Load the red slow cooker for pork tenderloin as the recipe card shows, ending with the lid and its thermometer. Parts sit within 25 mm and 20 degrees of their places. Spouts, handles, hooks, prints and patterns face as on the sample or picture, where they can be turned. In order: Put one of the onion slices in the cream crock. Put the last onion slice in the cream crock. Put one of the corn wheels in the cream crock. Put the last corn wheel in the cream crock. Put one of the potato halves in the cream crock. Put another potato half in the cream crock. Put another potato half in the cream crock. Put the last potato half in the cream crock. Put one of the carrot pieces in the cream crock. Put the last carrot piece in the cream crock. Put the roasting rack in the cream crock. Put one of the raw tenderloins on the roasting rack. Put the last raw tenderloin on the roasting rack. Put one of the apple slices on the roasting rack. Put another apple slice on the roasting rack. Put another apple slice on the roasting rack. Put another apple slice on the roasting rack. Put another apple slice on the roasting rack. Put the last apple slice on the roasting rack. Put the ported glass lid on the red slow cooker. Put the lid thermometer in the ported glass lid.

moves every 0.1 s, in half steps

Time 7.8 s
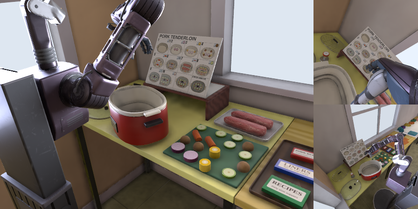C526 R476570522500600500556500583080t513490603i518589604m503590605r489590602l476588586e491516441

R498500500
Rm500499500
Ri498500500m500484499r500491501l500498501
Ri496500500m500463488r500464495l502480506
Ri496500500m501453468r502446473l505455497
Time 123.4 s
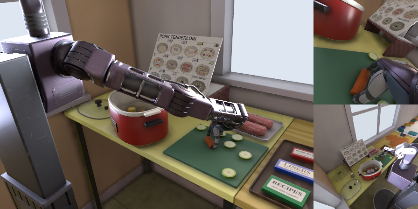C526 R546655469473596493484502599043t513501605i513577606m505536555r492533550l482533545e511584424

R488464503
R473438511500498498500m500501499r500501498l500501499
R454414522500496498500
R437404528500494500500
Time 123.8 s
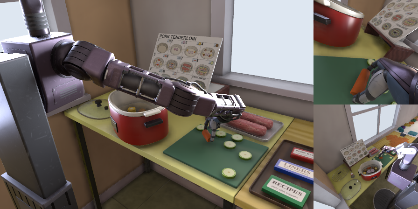C526 R542645471474596493482503598043t513501605i513577606m505537553r492534548l482534544e513577414

R428400533502494500500e510438448
R422406536502494502500
R418406541500492502500m500501500r499501499l500501499
R416412541500492502500
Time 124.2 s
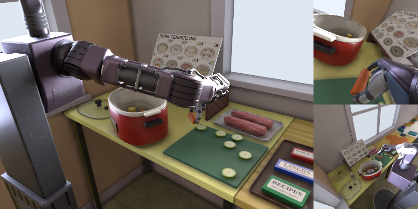C526 R528627478475596492478502598043t513501605i513577606m505537553r492535547l482535543e514566405

R412418541500492500500
R407426544500492500500
R401438547498490502500
R393456548496490502500
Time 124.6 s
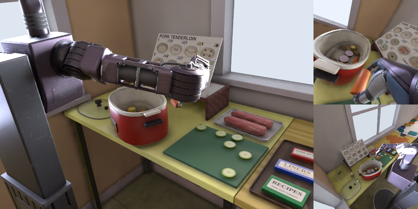C526 R510612486475596490472503596044t513501605i513577606m505538553r491535547l482535542e515563405

R387478548494488503500
R385500547494488503500
R387518546496488502500e505532558
R386534543498488502500
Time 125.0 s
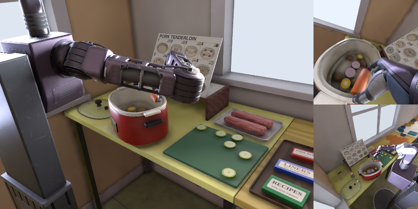C526 R489611495475596484465506593044t513501605i513577606m505538553r491535547l482535542e516569415

R388544538498490500500
R391554534500490500500
R395562529500490498500
R403570526502490498500
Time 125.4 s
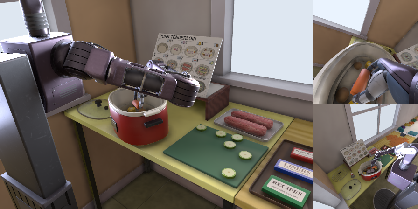C526 R468621502477595482458507591044t513501605i513577606m505538553r491535547l482535542e514579428

R410578525502490498500
R432572519
R459558511500496498500
R482536504
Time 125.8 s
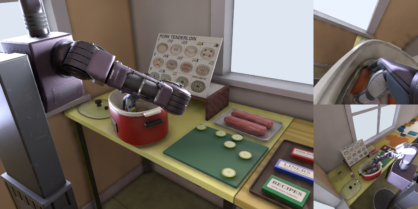C526 R454635506478596481454507588044t513501605i513577606m505538553r491535547l482535542e508589436

R492522501
R496510500
R496504500502500500500
hold
